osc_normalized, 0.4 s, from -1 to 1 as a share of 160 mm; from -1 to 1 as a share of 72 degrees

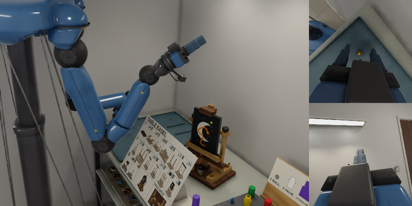R 530 -278 700, 80 -12 58, -14 -99 0, 0. L 285 387 56, -40 30 -87, 61 79 0, 63. Base. Camera 107 -1341 943, 22 89 -40, 97 -22 3

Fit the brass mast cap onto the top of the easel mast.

[0.000, 0.000, 0.000, 0.000, 0.000, 0.000, 0.99, -0.001, 0.004, -0.150, 0.000, 0.000, 0.000, -0.35, 0.000, 0.000, 0.000]
